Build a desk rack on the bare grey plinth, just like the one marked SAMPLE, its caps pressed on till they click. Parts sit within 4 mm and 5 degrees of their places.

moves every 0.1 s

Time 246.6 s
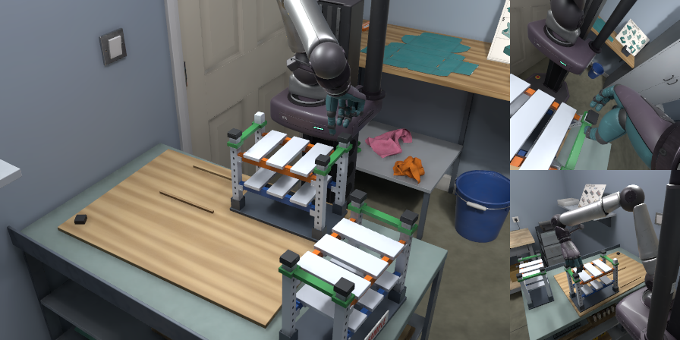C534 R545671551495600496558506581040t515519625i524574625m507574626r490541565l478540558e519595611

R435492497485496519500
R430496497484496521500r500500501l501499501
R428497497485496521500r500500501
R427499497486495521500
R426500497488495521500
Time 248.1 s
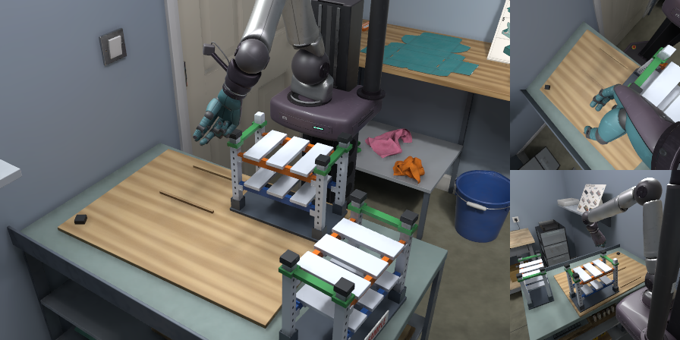C534 R459673544437559450506567574039t515519625i524574625m507574626r490540566l479539560e517591625

R426515507500489519500
R426516510502488519500
R427517511503487518500
R427518514505486518500
R428520515507485517500
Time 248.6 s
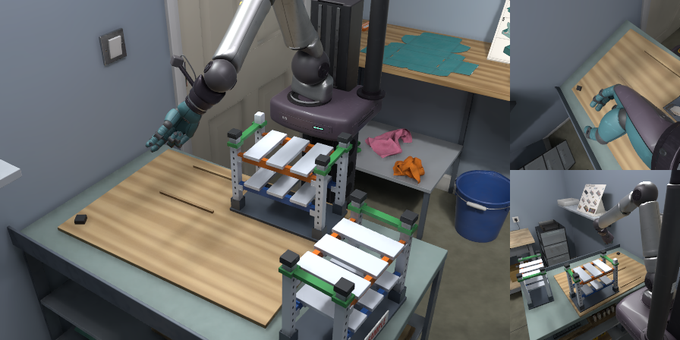C534 R430678546433545441478564574039t515519625i524574625m507574626r490540566l479539560e510594621

R431522517509484517500
R435522518511483516500
R440523519513482515500
R445522519514482513500
R451523519515481511500
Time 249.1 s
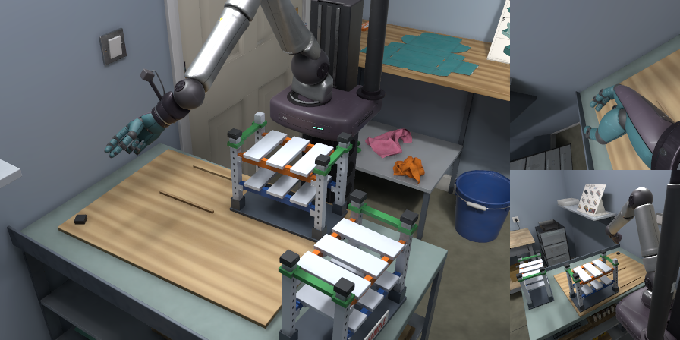C534 R407685551437540433452548574039t515519625i524574625m507574626r490540566l479539560e501600616

R455522518516481510500
R461523517517481508500
R465522516517482507500
R468522514518482506500
R472521513518482505500
